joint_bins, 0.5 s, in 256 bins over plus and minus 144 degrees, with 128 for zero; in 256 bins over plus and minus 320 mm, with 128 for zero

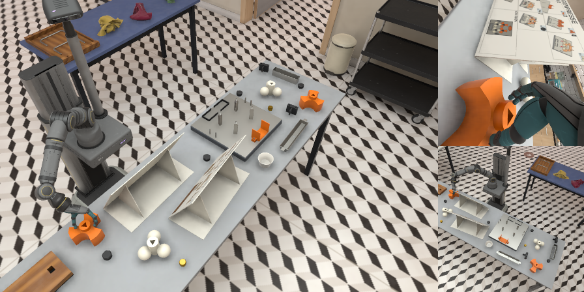R joints 44 42 -10 73 58 62 -136, 499 -352 74, 35 -29 -89, 66 75 1, 66, tips 13 0 104, 20 78 106, 5 79 105. Torso joints 470. Base. Camera 1344 -536 1334, -40 53 -75, 79 61 1

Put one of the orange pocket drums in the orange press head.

128 128 128 128 128 128 128 83 128 136 128 128 121 128 128 120 128 128 128 128 128
